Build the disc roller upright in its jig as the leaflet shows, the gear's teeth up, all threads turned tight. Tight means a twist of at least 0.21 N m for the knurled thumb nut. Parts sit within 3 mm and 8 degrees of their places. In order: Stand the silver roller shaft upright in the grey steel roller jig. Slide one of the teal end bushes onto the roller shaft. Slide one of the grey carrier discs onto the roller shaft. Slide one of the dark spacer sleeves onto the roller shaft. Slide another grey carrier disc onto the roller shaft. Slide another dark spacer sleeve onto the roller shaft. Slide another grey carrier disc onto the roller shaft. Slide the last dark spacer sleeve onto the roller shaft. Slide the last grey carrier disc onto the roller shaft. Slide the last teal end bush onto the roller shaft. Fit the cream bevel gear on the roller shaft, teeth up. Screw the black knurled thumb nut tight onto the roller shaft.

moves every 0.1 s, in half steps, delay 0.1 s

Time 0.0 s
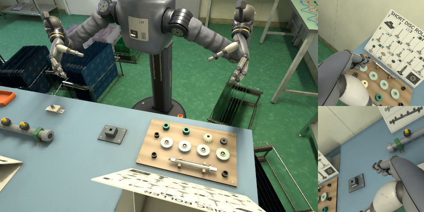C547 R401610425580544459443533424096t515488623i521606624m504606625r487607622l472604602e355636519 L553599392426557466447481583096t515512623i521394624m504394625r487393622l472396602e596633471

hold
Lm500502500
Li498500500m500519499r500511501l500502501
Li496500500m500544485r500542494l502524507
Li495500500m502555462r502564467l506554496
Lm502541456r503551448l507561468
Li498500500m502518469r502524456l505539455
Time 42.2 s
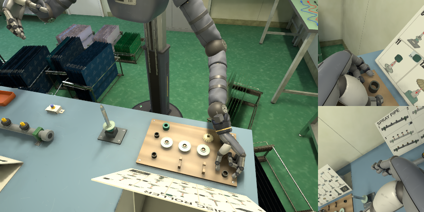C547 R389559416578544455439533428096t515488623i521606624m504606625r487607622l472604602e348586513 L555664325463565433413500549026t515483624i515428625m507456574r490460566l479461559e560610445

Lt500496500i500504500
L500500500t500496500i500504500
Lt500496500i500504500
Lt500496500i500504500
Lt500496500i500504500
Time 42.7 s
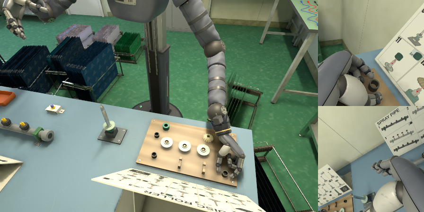C547 R389559416578544455439533427096t515488623i521606624m504606625r487607622l472604602e348586513 L554664325463565433413500549017t515477624i515434625m507456574r490460566l479461559e559610445

Lt500496500i500504500
Lt500495500i500505500
Lt499495500i500505500
Lt500495500i501505500
Lt500498499i500502499
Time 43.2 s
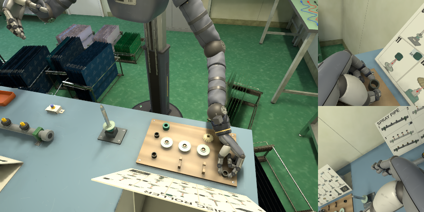C547 R389559416578544455439533427096t515488623i521606624m504606625r487607622l472604602e348586513 L554664325463565434413500549009t515472625i515439626m507456574r490460566l479461559e559610445

Lt501493498i501507497m500500498r500500499l500500499
Lt501487496i502512495m500500497r500500497l500500497
Lt501485496i502514496
Lt501491498i501508498m500500497r500500497
Lt501493499i501506499m500500497r500500497l501499498
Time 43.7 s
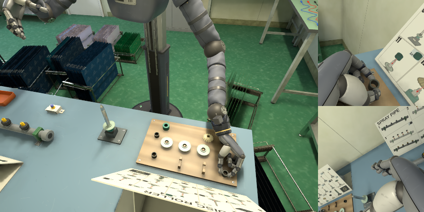C547 R389559416578544455439533428096t515488623i521606624m504606625r487607622l472604602e348586513 L554664325463565434413500549008t515471624i516440625m507456571r490460562l479461556e559610445

Li501506498m500500497l501499498
Lm500500497r500500497l501499498
Lm500500497r500500497l500500498
hold
Lm500500497r500499498l500499498
hold
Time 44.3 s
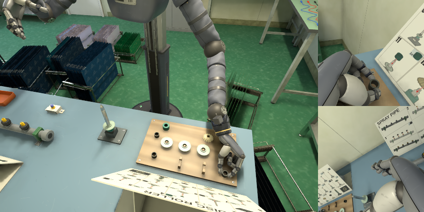C547 R389559416578544455439533428096t515488623i521606624m504606625r487607622l472604602e348586513 L554664325463565433413500549009t515471625i516440625m507456565r491460558l479460553e559610445

hold
Lm500500499r499499499l500499499
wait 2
L500482500
L498460502500502500500
L490444506500508498500e546466505
L476436511500512500500
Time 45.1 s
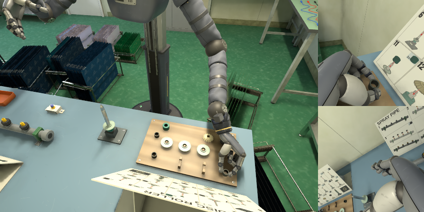C547 R389559416578544455439533428096t515488623i521606624m504606625r487607622l472604602e348586513 L554659325462565434413500550008t515471625i516440625m507456564r490459557l478458552e565606446

L449444522500516500500t501492498i501507498r500499500
L423456532500518500500t501490497i501509497m500500499r500498499
L411462537500518500500t501489497i502511497e518490515
L409462537502518500500t501487496i502512496e516488509
L411460537502520500500t501486496i502514495e510490506
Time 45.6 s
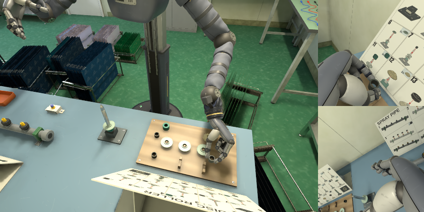C547 R389559416578544455439533427096t515488623i521606624m504606625r487607622l472604602e348586512 L536645333453565440422500562008t516471624i516440625m507456563r490457556l478458551e571602450

L411460537500520500500t501484495i502516494m500499499e506494504
L411462537500520502500e504496498
L409462537500520502500e502498492
L409462537500518500500t501487496i502513495e498498488
L411462537500518500500t501489497i502511496e493500484
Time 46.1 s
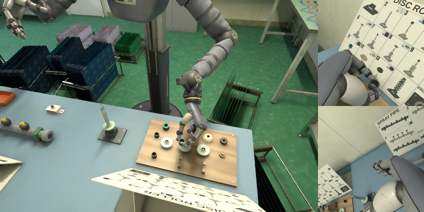C547 R389559416578544455439533428096t515488623i521606624m504606625r487607622l472604602e348586512 L510634344443565450434500575008t516470624i516440625m507455562r490457556l478458551e572601449

L411460537500520500500t501490497i502510497l500500499e489502482
L411462537500520500500t501492498i501508498e485506477
L411462537500518500500t501493498i501506498e481508473
L409462537500518500500t501492498i501508497e475510469
L409460537500520502500t500493498e469514469
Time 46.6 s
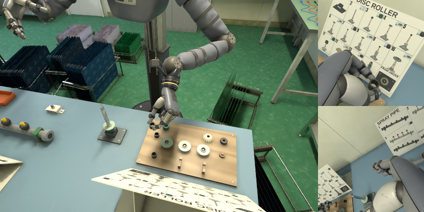C547 R389559416578544455439533428096t515488623i521606624m504606625r487607622l472604602e348586513 L483623356435565462449500586009t516471624i516440625m507455562r490457556l478458550e566603442

L411462537500520502500i501507498l500500501e463516469
L413466535500518500500t500491498i501509498e457518469
L417472533500516500500t501492498i501507498e453518470
L423482532500516500500t501493498i501506498
L431490530500514500500m500500501
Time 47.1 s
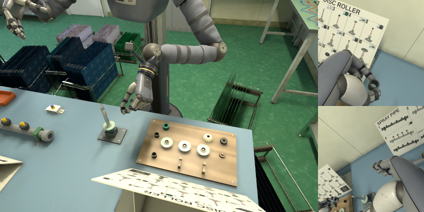C547 R389559416578544455439533428096t515488623i521606624m504606625r487607622l472604602e348586513 L459614365429565473464500593009t516471624i516440625m507455562r490457556l478458551e554609434

L433498528500514500500
L435504528500512500500i501507498
L443508524500512502500e462514493
L453510520500510502500e472508493
L474506511
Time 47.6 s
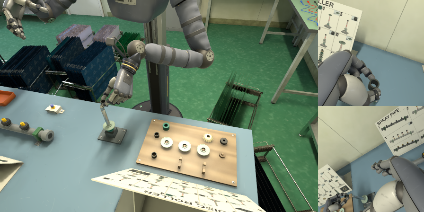C547 R389559416578544455439533428096t515488623i521606624m504606625r487607622l472604602e347586512 L444615372427565480474500597009t516471624i516439625m507455563r490457556l478458551e543613432

L492502504500502500500
hold
hold
L502512500
L502524502
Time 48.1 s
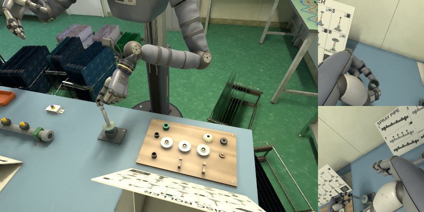C547 R389559416578544455439533427096t515488623i521606624m504606625r487607622l472604602e348586512 L441616373426565481476500597009t516471624i516439625m507455563r490457556l478458551e543614433

L502532502
L502534500
L500538500
L500544500
L502560500e503506520
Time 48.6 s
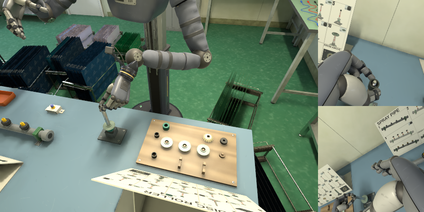C547 R389559416578544455439533428096t515488623i521606624m504606625r487607622l472604602e348586512 L442626373426565481476500597009t516471624i516439625m507455563r490457556l478458551e544616438

L500574502e501508522
L500578502
L500572502
L500554500
L500536500
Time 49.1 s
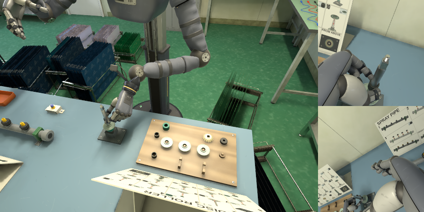C547 R389559416578544455439533428096t515488623i521606624m504606625r487607622l472604602e348586512 L442645374426565481476500597009t516471624i516439625m507455563r490457556l478458551e543618444

L502520500
hold
hold
Lt500495499i501505499
L500500500500498500500t500498500i500502500
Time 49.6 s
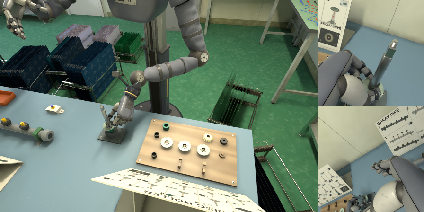C547 R389559416578544455439533427096t515488623i521606624m504606625r487607622l472604602e348586513 L442648373426565481476500597009t516471624i516439625m507455563r490457556l478458551e542619445

Lt500501500i500499500
L504498502502498500500t500502500i500498500
L524490507502498498500t500503500i500497500
L550480512500496498500t500504500i500496500e548482506
L568476510t500512500i500486500m500501505r500502503l501502502
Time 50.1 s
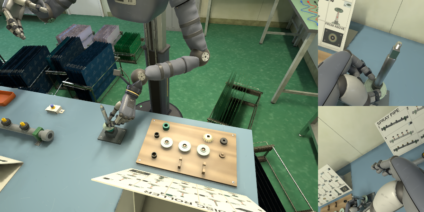C547 R388559416578544455439533428096t515488623i521606624m504606625r487607622l472604602e348586513 L447646375427566480473500596014t516474624i516436625m507455563r490457556l478458551e547617446

L578480505500496500500t500519500i500479500m499500504r500501503l500501503
L584490495500496498500t499522500i499476500m499502508r500502506l501502505
L589500483500496498500m499501507r500501503l500500504e572452504
L593506475502496498500r500500502
L597508471502496498500t500502500r500500502l500500502
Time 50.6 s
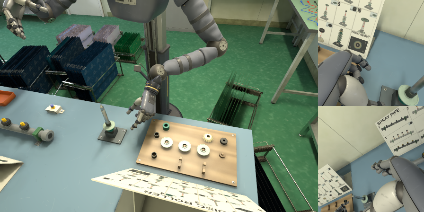C547 R389559416578544455439533427096t515488623i521606624m504606625r487607622l472604602e348585513 L471644372429567477469500595050t515498624i515409626m506457573r490459562l478460557e566606448

L597508471500496498500
L595508473500496498500r500500502e552448506
L597508471500494498500r500500502l501500501e548446504
L597508471500494498500
L595508471500494498500l501500501
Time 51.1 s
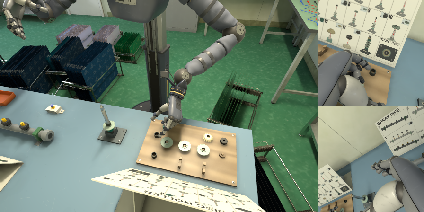C547 R389559416578544455439533427096t515488623i521606624m504606625r487607622l472604602e348586513 L500647363431568474465500594051t515498624i515409626m506456574r490459565l479460559e580591450

L595508471r500501501
L597508471502496498500l500501501
L597510471502494498500
L593512473500494498500m500500501
L589514475500496498500
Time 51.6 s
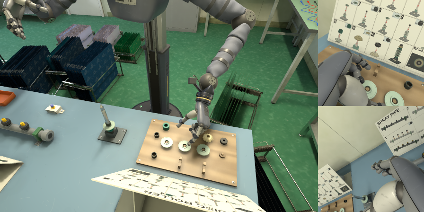C547 R389559416578544455439533427096t515488623i521606624m504606625r487607622l472604602e348586513 L527650355433569472461499592051t515498624i515409626m506456574r490460566l479461560e587582452

L583518477500496498500
L575524480500494498500
L560526486
L546522489500498498500
L526512495
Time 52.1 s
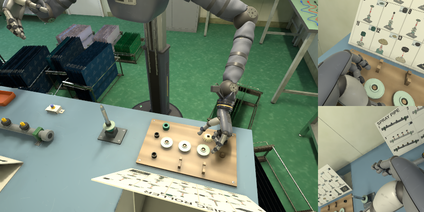C547 R389559416578544455439533428096t515488623i521606624m504606625r487607622l472604602e348586513 L544656351435570471458500591051t515498624i515409626m506456575r490460566l479461560e587580451

hold
L500500500
hold
L498502500t500495500i500503500
L488512496t500494500i500504500
L480522491500498500500
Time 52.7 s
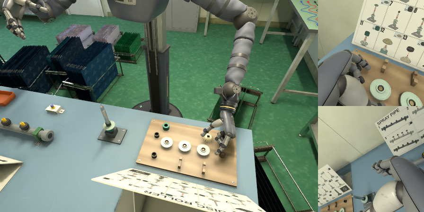C547 R389559416578544455439533427096t515488623i521606624m504606625r487607622l472604602e348586513 L543657351435570470458500591046t515495624i515411626m506456575r490460566l479461560e586581451

L480526491t500495500i500504500
L482524491t500495500i500504500
L488522496i500504500
L494518498t500496500i500504500
L498512498t500497500i500504500
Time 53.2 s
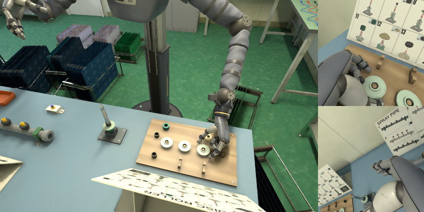C547 R389559416578544455439533428096t515488623i521606624m504606625r487607622l472604602e348586513 L539663349436570470458500591038t515489624i515416626m506456575r490460566l479461560e582588449

Lt500497500i500505500
Lt500497500i500505500
Lt500497500i500505500
Lt500501500i500501500
Lt501494499i501506499m500500499l500500499
Lt501487498i501513498m501500497r500500497l501500497
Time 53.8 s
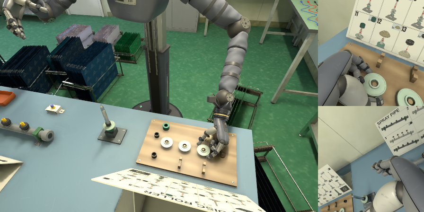C547 R389559416578544455439533428096t515488623i521606624m504606625r487607622l472604602e348586513 L539664349436570470458500591031t515486624i515422625m506456574r490460566l478461559e582589449

Lt502482497i502517497
Lt501483498m500500497r500500497l501499497
Lt501482498i502518497m500500497r500500497l501499497
Lm500500497
L500496500m500500497r500500497l500500498
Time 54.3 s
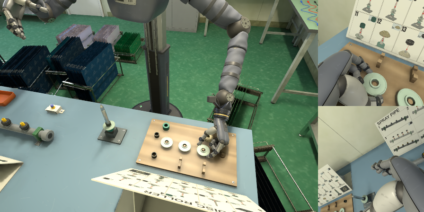C547 R389559416578544455439533428096t515488623i521606624m504606625r487607622l472604602e348586513 L539664349436570470458500591029t515484624i515423625m506456569r490460561l479460555e582588449

L500482500t501482497m500500497r500500497l500500498
L498462502
L488444504500502500500m500500497r500499498l500499498
L472434507500504500500e526444489
L444440514500506500500m500500497r500499498
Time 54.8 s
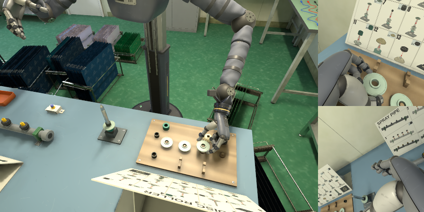C547 R389559416578544455439533427096t515488623i521606624m504606625r487607622l472604602e348586513 L536652349435571471459500591029t515484624i515423625m506456565r490459558l479460552e587579448

L417448519500506500500
L405452521500504500500m500499498r499499499l500499499
L403454523500506500500
L405454523500506502500e493496474
L407454523500506502500r500498499e489498470
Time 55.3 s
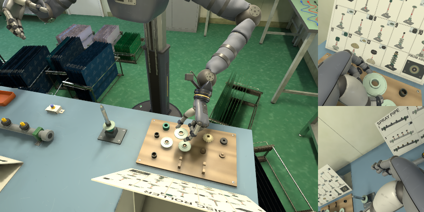C547 R389559416578544455439533428096t515488623i521606624m504606625r487607622l472604602e347586512 L511639355434570474463500593030t515484624i515423625m506455563r490458556l478458551e587576443

L405454523500506500500e483508467
L405454523500506500500e477516465
L405454525500506500500e473526467
L405454525500506500500e465538469
L405454523500506500500e455548469
